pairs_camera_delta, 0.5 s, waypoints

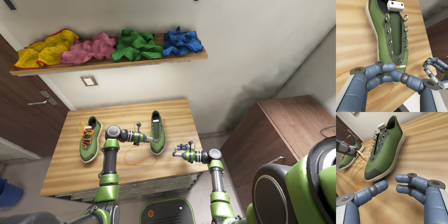R 48 226 878, -67 -14 73, 74 -18 65, 13, tips 0 -16 129, 12 14 131, -12 15 130. L -113 170 865, 46 27 85, 88 -3 -47, 0, tips 0 4 128, 12 -1 130, -12 0 130. Base. Camera 1785, 0 -60 -80

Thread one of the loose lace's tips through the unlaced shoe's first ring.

R: position x=+0 y=+0 z=+0 grip=-1 thumb thumb_x=+0 thumb_y=+0 thumb_z=+0 index index_x=+0 index_y=+0 index_z=+0 middle middle_x=+0 middle_y=+0 middle_z=+0 | L: position x=+2 y=+4 z=+10 rotation rx=-0.1 ry=-1.1 rz=-1.4 thumb thumb_x=+0 thumb_y=-10 thumb_z=-6 index index_x=+0 index_y=+9 index_z=-6 middle middle_x=+0 middle_y=+8 middle_z=-5 | base forward=+0 left=+0 turn_left=+0.0
